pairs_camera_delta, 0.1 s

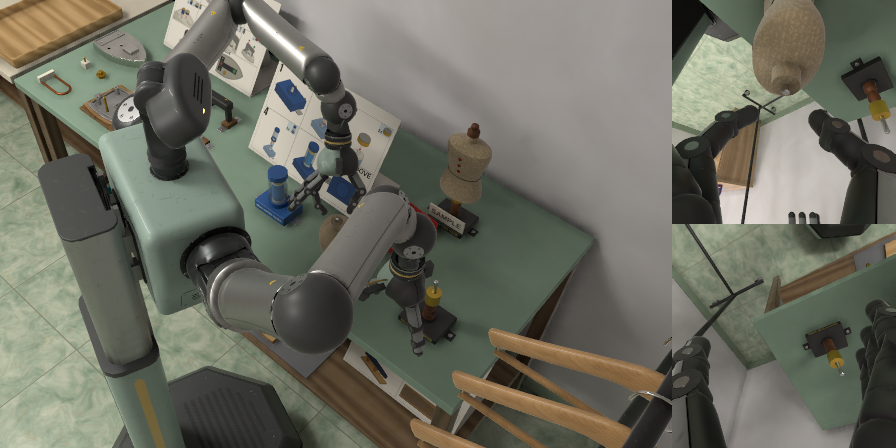R 113 173 1298, -5 66 75, -47 -67 57, 126, tips 0 -75 145, 23 74 147, 0 74 147, -23 74 147. L 3 -36 1574, -1 91 41, 100 -1 6, 42, tips 0 31 144, 23 -102 129, 0 -29 147, -23 -103 129. Base. Camera 1381, 4 -67 -74

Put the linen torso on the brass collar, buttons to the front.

R: position x=+0 y=+0 z=+0 rotation rx=+0.0 ry=+0.0 rz=+0.0 index index_x=+0 index_y=+0 index_z=+0 | L: position x=+0 y=+3 z=+3 rotation rx=+0.0 ry=-0.1 rz=+0.0 grip=+1 thumb thumb_x=+0 thumb_y=+1 thumb_z=+0 index index_x=+0 index_y=+0 index_z=+1 middle middle_x=+0 middle_y=-1 middle_z=+0 ring ring_x=+0 ring_y=+0 ring_z=+0 | base forward=+0 left=+0 turn_left=+0.0
